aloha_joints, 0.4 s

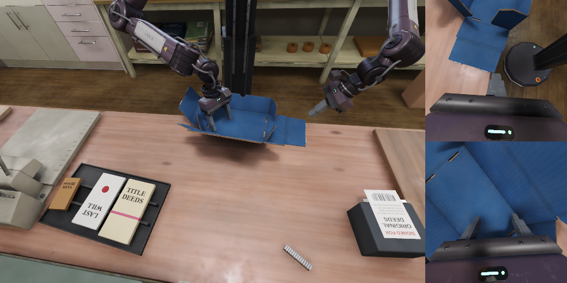R joints 18 42 -52 105 -54 -47 70, 387 -116 817, 22 18 -96, 65 -76 0, 70. L joints 18 55 -40 89 -67 1 6, 388 223 834, -4 -55 -83, -100 7 0, 0. Torso joints 830. Base. Camera 908 -124 1390, -60 -4 -80, 3 100 -7
[0.311, 0.961, -0.705, 1.554, -1.161, 0.014, 0.098, 0.00, 0.311, 0.741, -0.915, 1.833, -0.935, -0.814, 1.228, 0.63, 0.830, 0.000, 0.000, 0.000]

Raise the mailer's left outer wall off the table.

[0.305, 0.974, -0.700, 1.543, -1.160, 0.033, 0.084, 0.00, 0.310, 0.735, -0.926, 1.814, -0.925, -0.811, 1.210, 0.63, 0.830, 0.000, 0.000, 0.000]
